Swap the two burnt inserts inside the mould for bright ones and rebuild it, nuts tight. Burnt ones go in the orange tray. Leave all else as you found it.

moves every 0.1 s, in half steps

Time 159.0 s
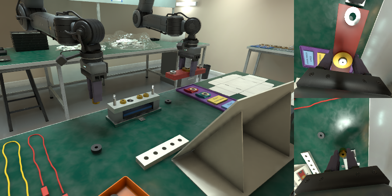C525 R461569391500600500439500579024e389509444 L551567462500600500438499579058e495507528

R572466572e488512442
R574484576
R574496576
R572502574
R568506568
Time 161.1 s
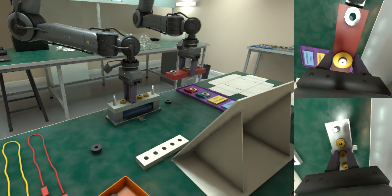C525 R486583417500600500438500579024e397515419 L551567462500600500438499579058e495507528

hold
R500504500500500500515
hold
hold
hold
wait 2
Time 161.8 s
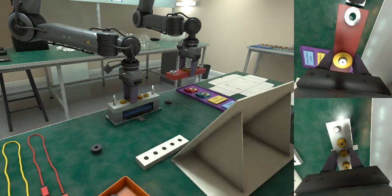C525 R487583417500600500439500579039e398515419 L551567462500600500438500579058e495507528

R498494504 L496494498
R498476504 L486494490
R500454498500496500500 L472494480
R500438496500492500500 L460494468498500500500
R496444486500486500510 L446494460
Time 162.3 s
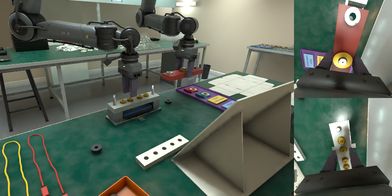C525 R486574417500600500436500577039e397515423 L546567458500600500438500578058e499506531

R488464466500478500500 L434492454
R482482442500468500500 L430492450
R474494422500462500500 L430492448
R468498410500460500500 L428494446
R464500406498458500500 L426494446
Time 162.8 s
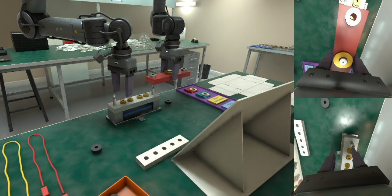C525 R480569400500600501416500554049e398514434 L526567445500600500438500578058e520508532

R464510406498458500500 L428494448
R466524410498458502500 L428492448500500500500
R468538416498458502500 L428492446
R472550420500458500500 L428492444
R472558426500458500500 L428492446
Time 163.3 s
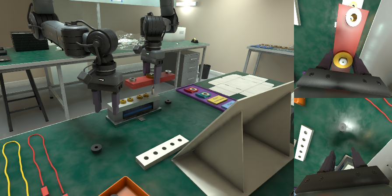C525 R470577376500600500401500517049e405515433 L506567431500600500438500579058e530513515

R474560428498460500500 L434492452
R476552438498466500500 L446494458
R482536454500474500500 L458496466
R490522474500484500500 L472502478
R498510490500494498500 L486508488
